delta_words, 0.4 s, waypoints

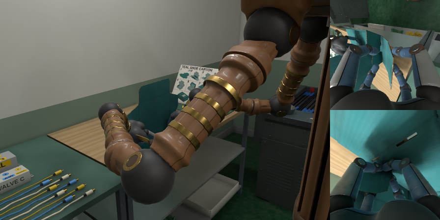R 28 623 1334, -44 88 20, -55 -9 -83, 5, tips 0 -17 171, 11 -9 168, 1 7 176, -9 -2 177. L -96 529 1012, 32 77 54, 23 50 -84, 62, tips 0 41 178, 40 0 178, 0 -40 178, -41 2 178. Base. Camera 642, 0 33 94, 100 1 0

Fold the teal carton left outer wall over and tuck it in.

R down 17 away 2 tipright 1 close 5t500507496i489509494m499471478r531502476 L right 5 up 52 away 72 tipaway 0 close 34t500491496i488500495m500512495r512499495 B500500500
